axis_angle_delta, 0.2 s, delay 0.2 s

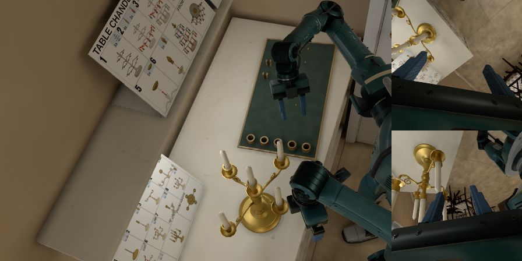R 310 -249 410, 5 49 -87, -99 11 1, 50. L 398 122 582, 0 0 -100, 0 100 0, 110. Base. Camera 525 443 1626, 7 -52 -85, -95 22 -21

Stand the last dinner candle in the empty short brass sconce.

done
